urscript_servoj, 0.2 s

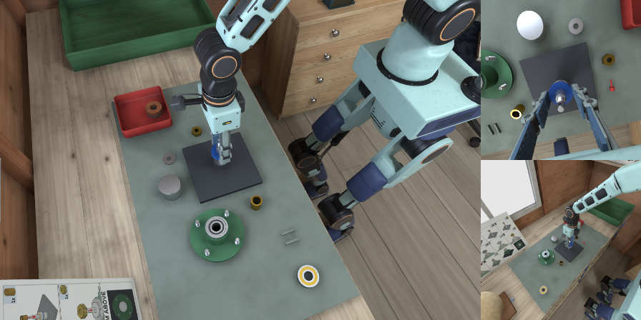R joints -1 36 1 103 -1 41 2, 527 11 107, 1 0 -100, 0 -100 0, 46. Torso joints 364. Base. Camera 651 424 748, -21 -48 -85, -93 35 3
servoj([-0.0109, 0.6319, 0.0154, 1.7956, -0.0154, 0.7082, 0.0322])
rq_move(170)
set_torso([0.364])
set_base([0.000, 0.000, 0.0000])

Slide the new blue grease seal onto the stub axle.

servoj([-0.0113, 0.6422, 0.0151, 1.7968, -0.0158, 0.6964, 0.0324])
rq_move(181)
